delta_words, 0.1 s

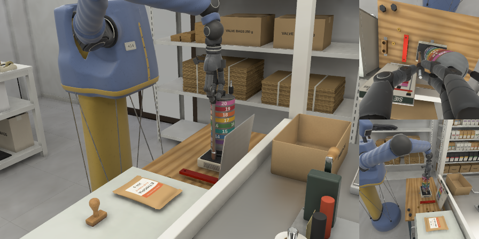R 120 455 1434, -1 100 0, 47 1 88, 7, tips 0 -16 176, 15 14 178, -15 12 177. Base. Camera 1556, -1 36 93, 100 4 0

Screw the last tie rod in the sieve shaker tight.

R left 2 away 1 cw 23 close 7t500518491i500484493m500489495 B500500500
